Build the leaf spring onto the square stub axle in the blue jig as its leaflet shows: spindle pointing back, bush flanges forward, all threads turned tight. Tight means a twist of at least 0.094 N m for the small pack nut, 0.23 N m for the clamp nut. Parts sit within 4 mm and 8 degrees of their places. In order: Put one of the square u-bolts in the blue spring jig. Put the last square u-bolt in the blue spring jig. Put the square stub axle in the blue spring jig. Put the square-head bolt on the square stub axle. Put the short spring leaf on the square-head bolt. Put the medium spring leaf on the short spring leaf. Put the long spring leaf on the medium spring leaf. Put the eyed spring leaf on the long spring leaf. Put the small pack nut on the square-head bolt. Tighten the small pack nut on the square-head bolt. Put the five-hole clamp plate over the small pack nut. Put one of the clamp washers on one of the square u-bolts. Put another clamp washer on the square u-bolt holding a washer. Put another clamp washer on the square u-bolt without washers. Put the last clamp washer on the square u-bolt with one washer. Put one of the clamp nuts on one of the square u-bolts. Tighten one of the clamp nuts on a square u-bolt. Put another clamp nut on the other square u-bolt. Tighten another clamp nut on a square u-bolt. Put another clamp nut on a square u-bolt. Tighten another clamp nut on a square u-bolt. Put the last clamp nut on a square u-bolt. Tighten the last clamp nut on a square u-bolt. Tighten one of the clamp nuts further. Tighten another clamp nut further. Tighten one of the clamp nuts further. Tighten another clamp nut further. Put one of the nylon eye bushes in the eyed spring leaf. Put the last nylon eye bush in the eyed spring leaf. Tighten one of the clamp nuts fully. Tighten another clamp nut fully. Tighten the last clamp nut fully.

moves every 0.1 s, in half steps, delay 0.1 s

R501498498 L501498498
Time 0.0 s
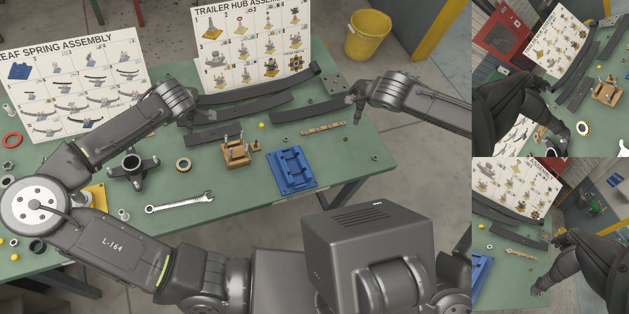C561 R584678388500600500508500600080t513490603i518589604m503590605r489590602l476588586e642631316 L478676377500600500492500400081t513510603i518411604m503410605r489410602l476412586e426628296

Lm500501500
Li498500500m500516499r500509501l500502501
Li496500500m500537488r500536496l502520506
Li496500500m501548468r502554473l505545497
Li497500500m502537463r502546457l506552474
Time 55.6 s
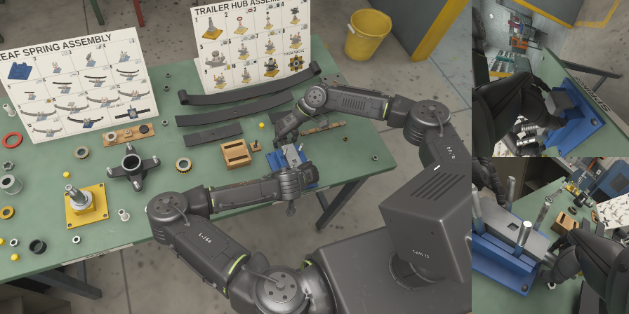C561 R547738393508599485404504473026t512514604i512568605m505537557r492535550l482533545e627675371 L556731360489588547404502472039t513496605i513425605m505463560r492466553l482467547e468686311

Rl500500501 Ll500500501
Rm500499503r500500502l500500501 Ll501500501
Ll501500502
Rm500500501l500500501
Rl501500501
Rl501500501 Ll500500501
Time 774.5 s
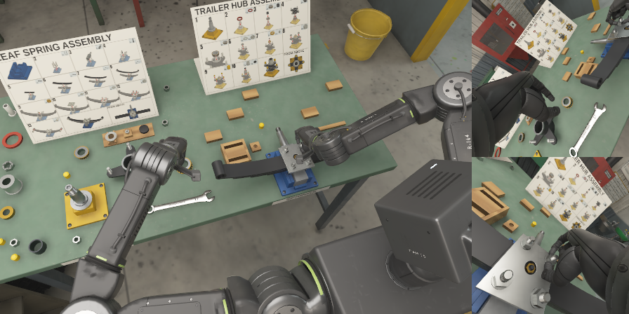C561 R556724382498600507477492597006t513526591i515552592m506538552r491536547l482535543e631650372 L471689349500600501487501401006t512474604i513448605m505464563r492466556l482467550e447654255

R506502500502534501500e447474496
R507502498502534501500e449472494
R507502498500534500500e452474493
R509502499500526500500t511526480i506476482
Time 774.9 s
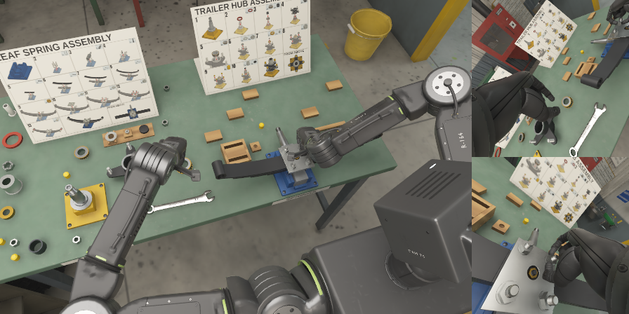C561 R556724382499600508494492599006t512526591i516552592m506538553r491536547l482535543e623645372 L471689349500600501487501401006t512474604i513448605m505464563r492466556l482467550e447654255

hold
hold
hold
R513502498502498501500t509521486i503481487e499490497
R517502499502492501500t504508497i501492497e503484497
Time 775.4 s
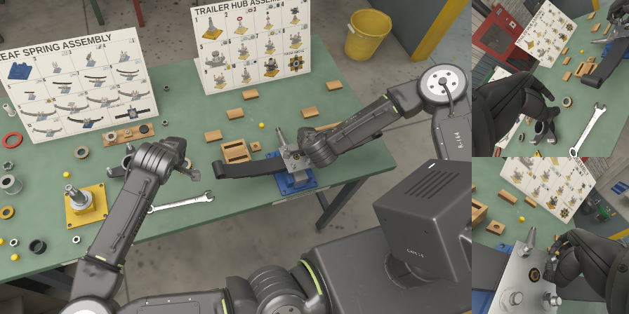C561 R556724382500600508503492600006t511526591i516552592m506538553r491536547l482535543e619642371 L471689349500600501487501401006t512474604i513448605m505464563r492466556l482467550e447654255

R517502499502488501500t500499500i500501500e504478495
R516502501500486500500t499498500e504482495
R515502500500488500500t498497500i499502500e506486495
R510500501500490500500t497496501i499502500
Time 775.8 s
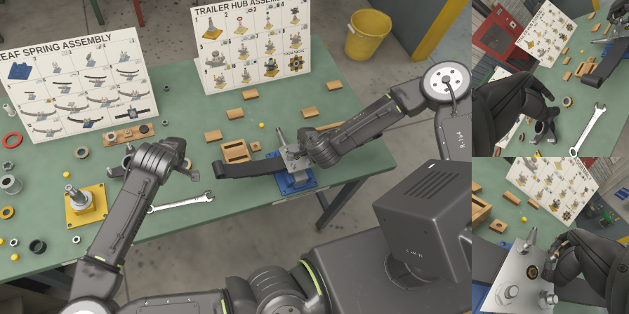C561 R557724382500600508496492600007t513526590i516554593m506538553r491536547l482535543e620639370 L471689349500600501487501401006t512474604i513448605m505464563r492466556l482467550e447654255

Rt499495500i499505499m500499501r500499501l500500501
Rt501496500i499504499m500499505r500498503l500500502
Rt502498499m500498506r500498505l500498504
Rt502500500m500499506l500499502
